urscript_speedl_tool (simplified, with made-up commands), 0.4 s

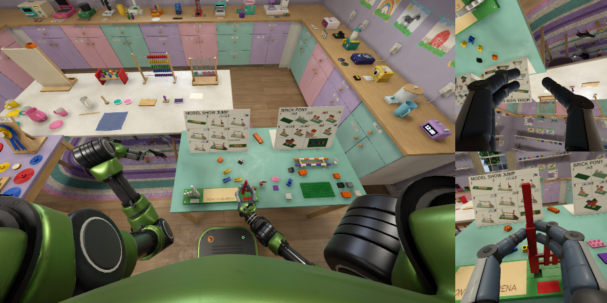R 91 778 264, -2 14 99, 100 2 2, 9, tips 0 -14 144, 12 13 146, -12 13 146. L -410 589 362, 23 88 42, -90 4 43, 35, tips 0 27 146, 12 -26 147, -12 -26 147. Base. Head -2 58. Camera 1694, 0 85 53, 100 0 0

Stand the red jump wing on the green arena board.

right: speedl(in_tool([-0.015, 0.002, 0.002, 0.00, -0.01, -0.02]), a=5)
right: rq_move(255)
right: set_thumb([0.000, 0.000, 0.000])
right: set_index([0.000, 0.000, 0.000])
right: set_middle([0.000, 0.000, 0.000])
left: speedl(in_tool([0.001, 0.000, 0.001, 0.00, 0.00, 0.00]), a=5)
left: rq_move(183)
left: set_thumb([0.000, 0.000, 0.000])
left: set_index([0.000, 0.000, 0.000])
left: set_middle([0.000, 0.000, 0.000])
set_base([0.000, 0.000, 0.000])
set_head([0.00, 0.00])
